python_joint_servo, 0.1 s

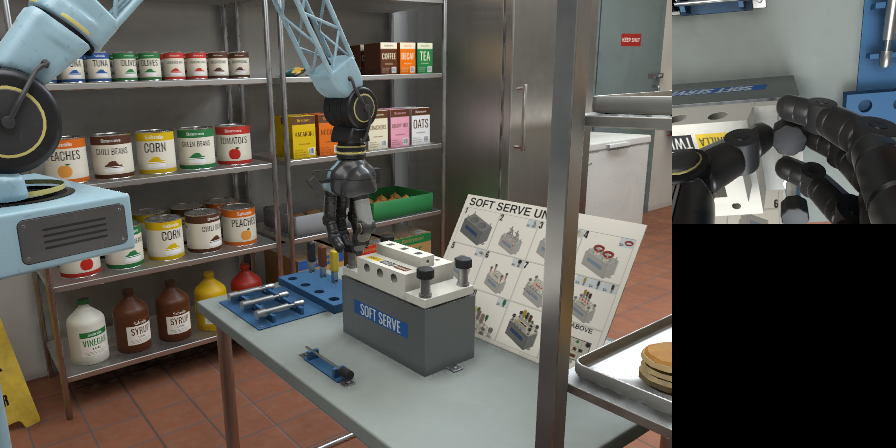R joints 10 39 3 111 -2 30 -77, 669 -78 200, 0 1 -100, 32 95 1, 24, tips 0 -20 175, 30 3 172, 0 28 178, -30 4 173. Torso joints 616. Base. Camera -202 -892 527, 69 68 -23, 70 -72 -3
arm.servo_j([0.171, 0.677, 0.049, 1.941, -0.041, 0.526, -1.340])
arm.gripper.move(0.024)
arm.move_thumb(0.000, -0.020, 0.175)
arm.move_index(0.030, 0.003, 0.172)
arm.move_middle(0.000, 0.028, 0.178)
arm.move_ring(-0.030, 0.004, 0.173)
torso.move(0.616)
base.move(0.000, 0.000, 0.000)

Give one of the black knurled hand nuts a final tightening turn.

arm.servo_j([0.065, 0.678, -0.068, 1.935, 0.089, 0.532, -0.984])
arm.gripper.move(0.010)
arm.move_thumb(0.000, 0.006, 0.163)
arm.move_index(0.030, 0.002, 0.172)
arm.move_middle(0.000, 0.008, 0.172)
arm.move_ring(-0.030, 0.003, 0.173)
